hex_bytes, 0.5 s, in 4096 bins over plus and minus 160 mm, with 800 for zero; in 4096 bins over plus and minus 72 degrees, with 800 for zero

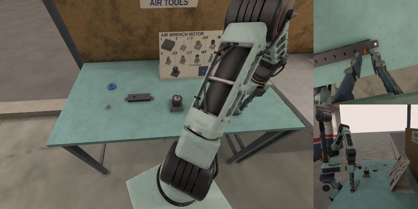R 449 563 433, 0 100 -6, 100 0 7, 24. Camera 624, 0 78 63, 100 0 0

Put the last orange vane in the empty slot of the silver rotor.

800800800800800800FFF
